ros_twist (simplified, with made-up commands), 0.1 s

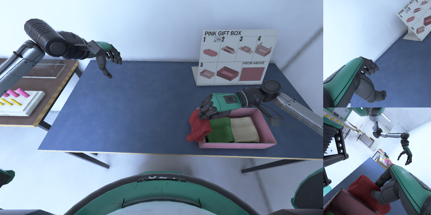R 340 -168 144, -3 46 -88, -8 88 47, 5, tips 15 30 124, 17 51 125, 5 50 127, -13 47 121, -28 49 109. L 505 188 256, 14 -10 -98, -94 30 -17, 60, tips 15 -10 124, 21 -84 126, 4 -84 125, -13 -85 122, -28 -87 109. Base. Head 0 52. Camera 103 0 568, 56 0 -83, 0 -100 0

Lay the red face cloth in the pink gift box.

right_twist: {linear: {x: 0.000, y: -0.068, z: -0.040}, angular: {x: 0.00, y: 0.00, z: 0.00}}
right_gripper: {position: 0.000}
right_thumb: {thumb_x: 0.000, thumb_y: 0.000, thumb_z: 0.000}
right_index: {index_x: 0.000, index_y: 0.000, index_z: 0.000}
right_middle: {middle_x: 0.000, middle_y: 0.000, middle_z: 0.000}
right_ring: {ring_x: 0.000, ring_y: 0.000, ring_z: 0.000}
right_little: {little_x: 0.000, little_y: 0.000, little_z: 0.000}
left_twist: {linear: {x: 0.000, y: 0.000, z: 0.000}, angular: {x: 0.00, y: 0.00, z: 0.00}}
left_gripper: {position: 0.060}
left_thumb: {thumb_x: 0.000, thumb_y: 0.000, thumb_z: 0.000}
left_index: {index_x: 0.000, index_y: 0.000, index_z: 0.000}
left_middle: {middle_x: 0.000, middle_y: 0.000, middle_z: 0.000}
left_ring: {ring_x: 0.000, ring_y: 0.000, ring_z: 0.000}
left_little: {little_x: 0.000, little_y: 0.000, little_z: 0.000}
cmd_vel: {linear: {x: 0.000, y: 0.000}, angular: {z: 0.00}}
head: {pan: 0.00, tilt: 0.00}
